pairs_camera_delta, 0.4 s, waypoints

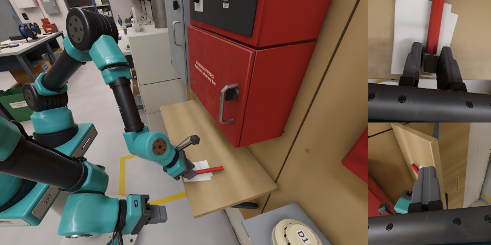R -63 253 460, 85 23 46, -45 79 42, 0. L 22 175 603, 62 56 55, 17 59 -79, 24. Camera 532, -7 -79 -61

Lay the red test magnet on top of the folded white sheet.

R: position x=+0 y=+0 z=+0 | L: position x=-6 y=-28 z=-22 rotation rx=+0.0 ry=+0.0 rz=+0.9 grip=+9
